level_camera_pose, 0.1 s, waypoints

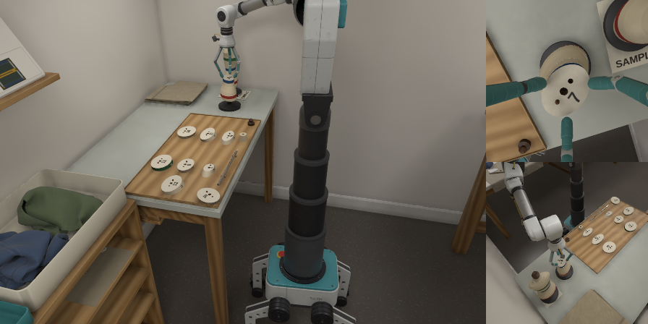R -90 673 1854, 0 100 0, 92 0 40, 58, tips 0 -35 199, 31 18 199, -31 18 199. Base. Camera 1652, -1 55 84, 100 3 0
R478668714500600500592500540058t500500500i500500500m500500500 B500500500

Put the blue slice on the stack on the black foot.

R478668714499600500592500540048t500504499i495497500m505497500
